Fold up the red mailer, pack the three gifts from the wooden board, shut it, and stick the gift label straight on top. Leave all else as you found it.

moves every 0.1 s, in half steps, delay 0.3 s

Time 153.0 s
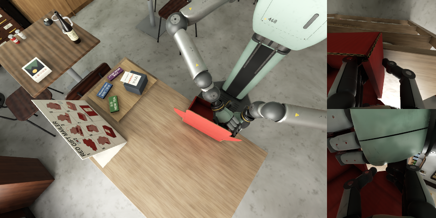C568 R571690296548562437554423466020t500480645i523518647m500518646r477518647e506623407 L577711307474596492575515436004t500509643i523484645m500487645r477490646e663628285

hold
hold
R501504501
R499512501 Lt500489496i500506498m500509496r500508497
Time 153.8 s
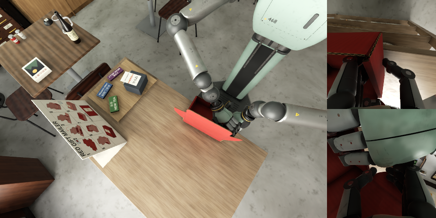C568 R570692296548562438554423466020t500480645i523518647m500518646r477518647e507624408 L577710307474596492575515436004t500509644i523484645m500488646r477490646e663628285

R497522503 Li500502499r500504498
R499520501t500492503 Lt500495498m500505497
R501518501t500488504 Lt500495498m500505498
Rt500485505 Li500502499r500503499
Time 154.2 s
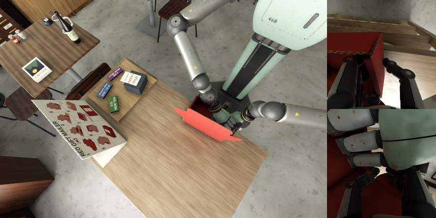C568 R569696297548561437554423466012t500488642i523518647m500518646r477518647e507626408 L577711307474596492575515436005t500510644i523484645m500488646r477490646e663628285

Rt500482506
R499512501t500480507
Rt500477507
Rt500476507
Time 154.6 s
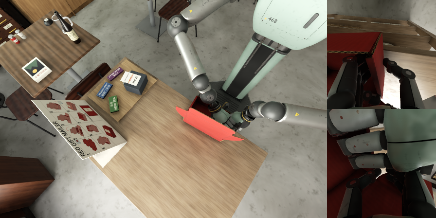C568 R569697297548561437554423466009t500491641i523518647m500518646r477518647e507627408 L577711308474596492575515436005t500511644i523484645m500487646r477490646e663628285

Rt500474507 L500496500
Rt500472507
Rt500471507
Rt500470507
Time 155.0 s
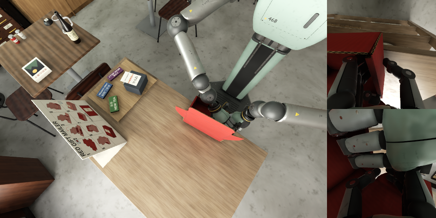C568 R569697297548561437554423467011t500489641i523518647m500518646r477518646e507626408 L577711308474596492575515436006t500511644i523484645m500487646r477490646e663628285

Rt500469506 L499496499
Rt500468506r500501500
Rt500467506
L501496499
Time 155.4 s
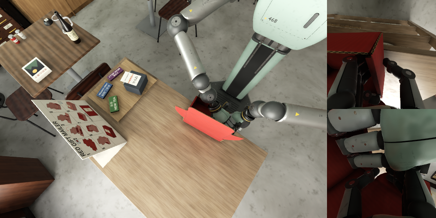C568 R570696297548561437554423467013t500487642i523518647m500518646r477518646e507626408 L577711308474596492575515436006t500511644i523484645m500488646r477490646e663628285

Rt500467505
Rr500501501
hold
L500496500
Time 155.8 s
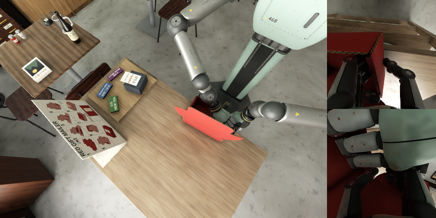C568 R570696297549561437554423467016t500484644i523518647m500518646r477518646e507626408 L577710308474596492575515436006t500511644i523484645m500488646r477490646e663628285

Rt500468504r500501500
R499522501t500466504i500502500m500502500r500503500 Lt500491496i500504499m500506498r500505498
R500512500504496502500t500462502i500505500m500505500r500507500 L499496496t500484492i500507497m500510496r500509496
R501502499504492502500t500458501i500508500m500509500r500512500 L499496493t500481491i500509497m500511496r500510496
R501492501501490501500t500456499i500511500m500511500r500516500e498480489 L502496493501500501500t500480490i500509497m500512495r500511496
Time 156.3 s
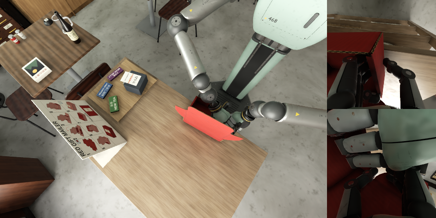C568 R570695297549561437554423467017t500483644i523518647m500518646r477518647e507626408 L577710307474596492575515436006t500511645i523484644m500488646r477490646e663628285

R491484511501490501500t500458497i500512500m500512500r500518499e493478498 L502494496t500478488i500511496m500514494r500513494
R468482527501492501500t500461495i500512500m500512500r500514499e485478519 Lt500477486i500513495m500516493r500515493
R447478537500494500500t500484497i500512500m500512500r500508500 Lt500475486m500517493r500516493
R427478550t500508500i500512500m500512500r500506500 L500500506t500481489i500509496m500513494r500513494
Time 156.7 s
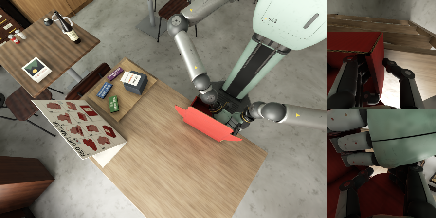C568 R571692296552561440556423469039t500469645i523525647m500525646r477528647e507623406 L577711307474596493575516436004t500510644i523485644m500488646r477490646e663628285

R419486560501498501500t500515502i500510500m500510500r500505500 L493500507t500483491i500508497m500512495r500511495
R417490567504498504500t500514502m500506500r500504500 L480500508500502500500
R423488573510498508500t500509501e479462557 L467498508
R430488580514496512500e482454551 L456498511500502500500
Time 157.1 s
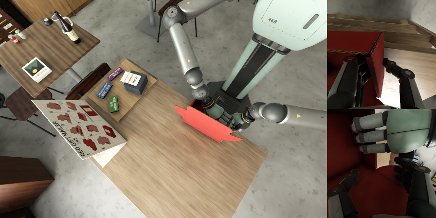C568 R559689303554562443557424471084t500438643i523539647m500540647r477541646e502618415 L577710306473596493575516436003t500510644i523486644m500488646r477490646e663628285

R432486583516496515500e486454550 L450498513500502500500
R436488585519496515500e489456542 L448498514500504500500
R439488585520496517500 L448500514
R439486588519496518500 L447498513499502501500
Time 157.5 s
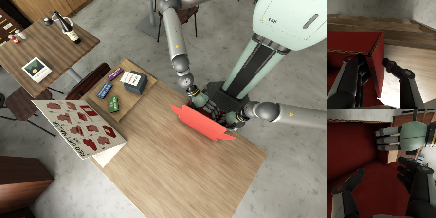C568 R542686319551568448562429468076t500452645i523545647m500545647r477545646e497610429 L570710308474596493575516435004t500510644i523486644m500488646r477490646e656628286

R441486586518500516500 L448498512499502501500
R446486589516506515500 L450498513
R453488591513514515500 L450498513500502500500
R460488596511522515500e511486584 L450498513500504500500
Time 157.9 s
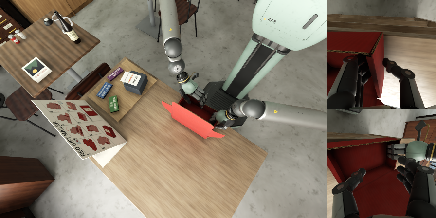C568 R528684338543580459571441460075t500452645i523545647m500545647r477545646e496602441 L558710311474596494573516434004t500510644i523486644m500488646r477490646e645629290

R465488599506528513500e521488597 L450498513
R467488603506532513500 L447498513499502501500
R468488602506534513500 L447498513499502501500
R467488597504534513500 L448496512500502503500
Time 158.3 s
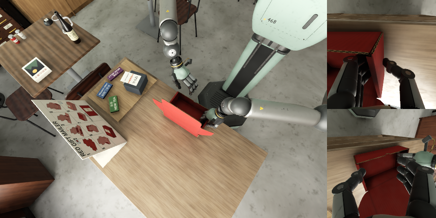C568 R516681359530588463572454448075t500453645i523545647m500545647r477545646e497598458 L546710314474596494572515432004t500510644i523486644m500488646r477490646e633628295

R469488593504532513500 L450496510
R475488577504526510500 L450498510500502500500
R483492556504518507500 L453498510500504500500
R490496528 L460498509
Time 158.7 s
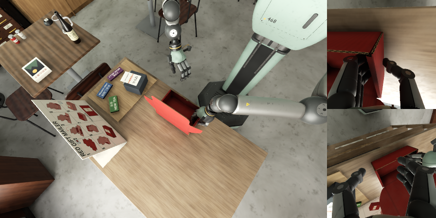C568 R508679381512591461560462429075t500453645i523545647m500545647r477545646e506598482 L534710317474596494571515431004t500510644i523486644m500488646r477490646e623627301

R498498507501502501500 L471498507
R503498500 L487498504
hold
hold
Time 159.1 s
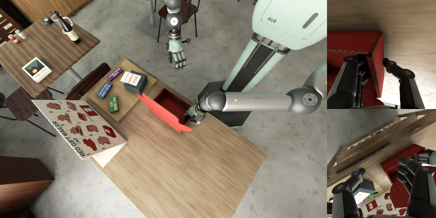C568 R503677394501593462551467421075t500453645i523545647m500545647r477545646e513599493 L523710319474596495569515430004t500510644i523486644m500488646r477490646e613625309

hold
hold
hold
hold
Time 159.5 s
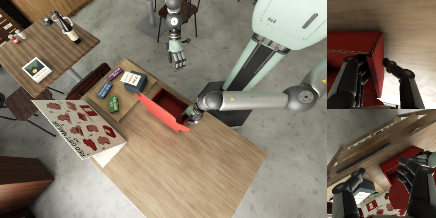C568 R503677394501593462551468421075t500453645i523545647m500545647r477545646e513599494 L521710320474596495569515430004t500510644i523486644m500488646r477490646e612625311

hold
L504498502t500488495i500506498m500508497r500508497
Lt500496498i500502499m500502499r500502499
Lt500501500i500499500m500499500r500499500
hold
Li500499500m500499500r500499500
L503498500t500501500i500499500
Lt500503500i500497500m500497500r500497500
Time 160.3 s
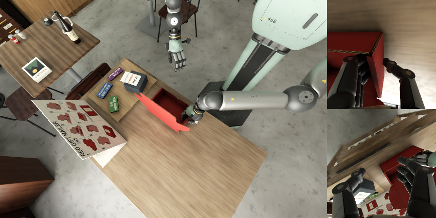C568 R503677394501593463551468421075t500453645i523545647m500545647r477545646e513599494 L521710320474596495569515430006t500511645i523485644m500487646r477489647e612625311

Lt500510500i500492501m500493500r500492500
Lt500515499i500488501m500490500r500489500
Lt500515500i500485501m500488500r500487500
Li500489501r500490500
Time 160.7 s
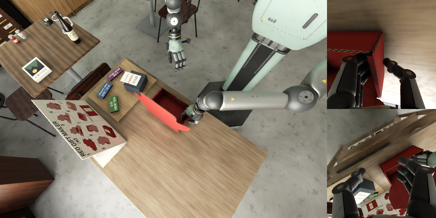C568 R503677394501593463551468421075t500453645i523545647m500545647r477545646e513599494 L521710320474596495569515430010t500513645i523483645m500485646r477488647e612625311

Li500494501
Li500499501
Li500501500
Li500502500
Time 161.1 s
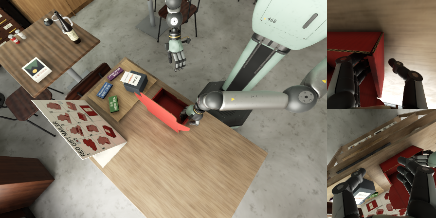C568 R503677394501593463551468421075t500453645i523545647m500545647r477545646e513599494 L521710320474596495569515430035t500527645i523469646m500474646r477475647e612625311

Li500503500
L503496500i500503500
L503488500i500503500
L503474500
L503456500
R503498500 L504440499
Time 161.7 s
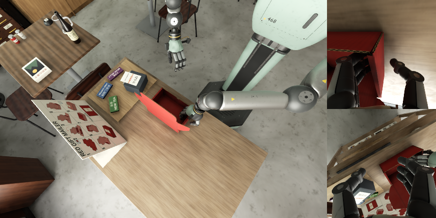C568 R503677394501593463551468421075t500453645i523545647m500545647r477545646e513599494 L521710320474596495569515430040t500530645i523470647m500472646r477472647e612625311

L507432499e499462487
L510430499501498501500e501456483
L526440493506494503500e520462468
L549454485511490503500e548466449
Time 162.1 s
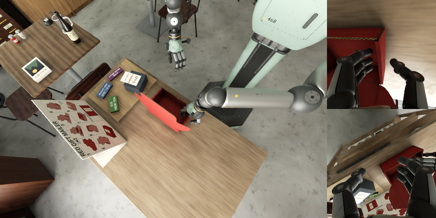C568 R503677394501593462551467421075t500453645i523545647m500545647r477545646e513599494 L521700320473596495569516430040t500530645i523471647m500472646r477472647e612621309

L576468477518486505500e577482433
L595480471522480507500e603504429
L602486470525478510500
L603486471526478508500
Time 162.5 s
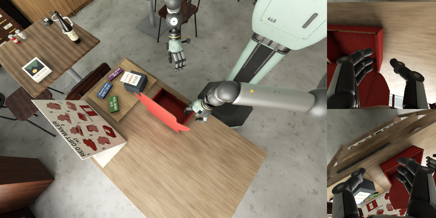C568 R503677395501593462551467421075t500453645i523545647m500545647r477545646e513599493 L526689318472596498572520433040t500530645i523472647m500472646r477472647e618613301

L603486471525478507500
L605488470525478510500
L602488470525478510500
L604486468526478508500
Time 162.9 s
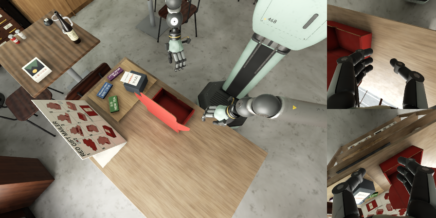C568 R503677394501593462551468421075t500453645i523545647m500545647r477545646e513599494 L550684310464593511580537453040t500530645i523472647m500472646r477472647e644616286

L605486470526478508500
L602488470525478510500
L602488470525478510500
L602486470525478510500
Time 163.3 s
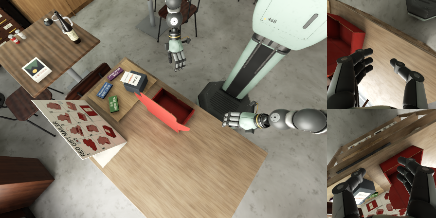C568 R503677394501593462551467421075t500453645i523545647m500545647r477545646e513599494 L573681303455587520583549476040t500530645i523472647m500472646r477472647e675620281

L602486470525478510500
L602488470525478510500
L601488471524478508500
L595488474524480508500
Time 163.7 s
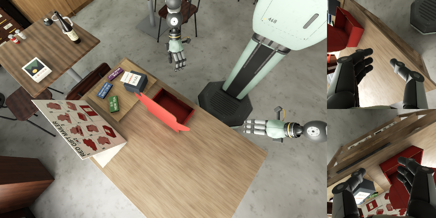C568 R503677394501593462551467421075t500453645i523545647m500545647r477545646e513599494 L595679297444579527582558500040t500530645i523472647m500472646r477472647e705617287

L580490478521484508500
L560492483514488506500
L532496490507492502500
L509500498503498500500
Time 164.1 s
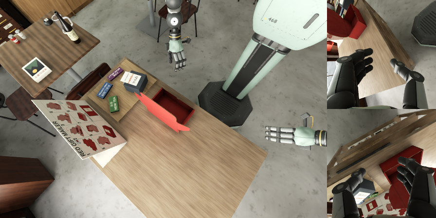C568 R503677394501593462551468421075t500453645i523545647m500545647r477545646e513599493 L616676290435570531576561524040t500530645i523472647m500472646r477472647e728607298

hold
hold
hold
hold
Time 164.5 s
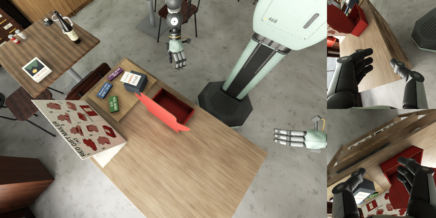C568 R503677394501593463551468421075t500453645i523545647m500545647r477545646e513599493 L622675288432567531574561530040t500530645i523472647m500472646r477472647e734602303

L500498503
hold
L500500503
hold
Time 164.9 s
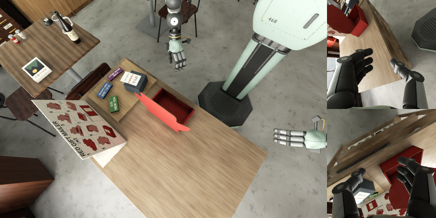C568 R503677394501593463551468421075t500453645i523545647m500545647r477545646e513599493 L622675288432567531574561530040t500530645i523472647m500472646r477472647e734603303

hold
hold
B502497500
B506489500
B512478500
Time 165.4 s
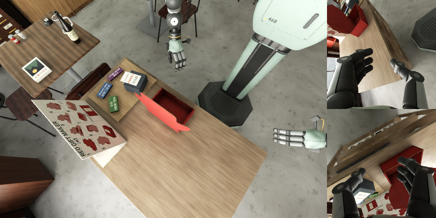C568 R503677394501593463551468421075t500453645i523545647m500545647r477545646e513599493 L621675289432567531574561530040t500530645i523472647m500472646r477472647e734603303

B518468499
B523459499
B526453499
B529448500
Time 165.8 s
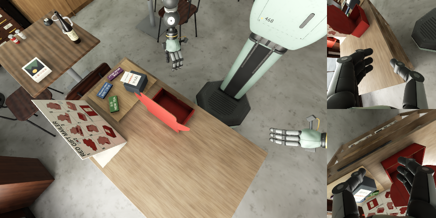C568 R497677395500593463552468421075t500453645i523545647m500545647r477545646e508599494 L615676290432566531573561530040t500530645i523472647m500472646r477472647e728603304

B530446499
L504498502 B530445499
B530446499
B527451500
